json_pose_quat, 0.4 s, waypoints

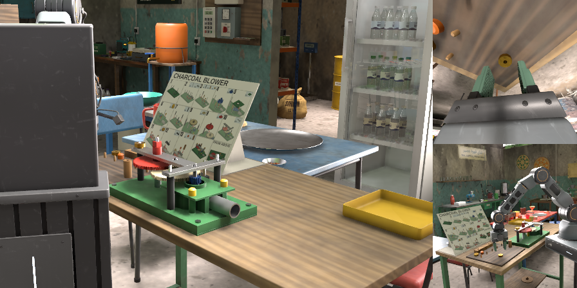R 520 -86 68, -1 0 -100, -98 19 1, 47. Base. Camera -1087 -109 474, 95 -22 -24, -22 -97 1
{"arm": {"position": [0.520, -0.086, 0.068], "rotation": [0.004, 0.637, -0.771, -0.003], "gripper": 0.047}, "base": [0.000, 0.000, 0.000]}

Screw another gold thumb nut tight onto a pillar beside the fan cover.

{"arm": {"position": [0.520, -0.085, 0.026], "rotation": [0.001, 0.620, -0.784, -0.002]}}
